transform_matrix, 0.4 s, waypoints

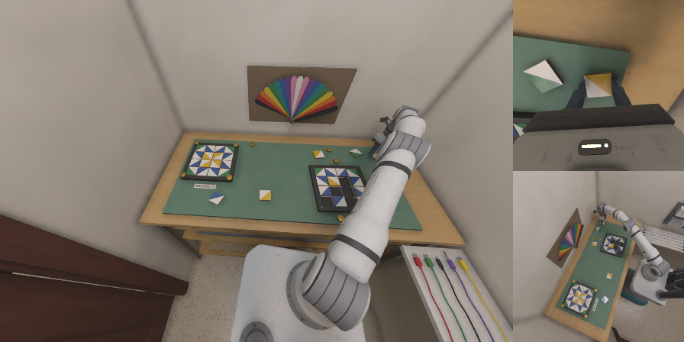R 721 -355 30, 0 0 -100, 31 -95 0, 47. Base. Camera -2 162 672, 61 10 -78, 16 -99 0
matrix: 0.952 0.306 0.002 0.721 0.306 -0.952 -0.002 -0.355 0.001 0.002 -1.000 0.030; gripper: 0.047
base: 0.000 0.000 0.000

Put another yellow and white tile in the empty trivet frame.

matrix: 0.952 0.306 0.001 0.721 0.306 -0.952 -0.002 -0.355 0.001 0.002 -1.000 0.038; gripper: 0.037
